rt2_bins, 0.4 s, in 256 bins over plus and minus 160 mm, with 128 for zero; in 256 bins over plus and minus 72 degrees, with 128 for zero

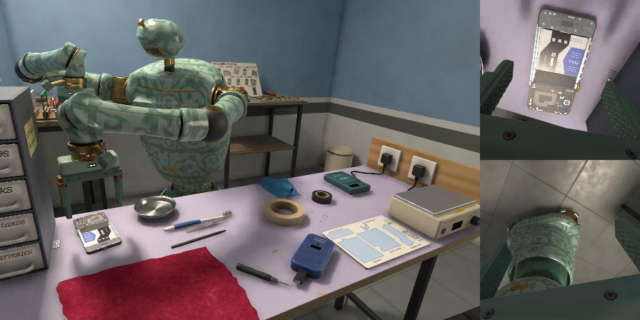R 411 -185 176, 0 -1 -100, 1 -100 1, 110. L 673 127 82, 1 0 -100, 84 -54 1, 94. Base. Camera 1108 623 419, -89 -31 -34, -35 94 5

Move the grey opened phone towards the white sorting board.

0 128 128 128 128 128 128 0 128 127 89 128 127 130 37 128 128 128
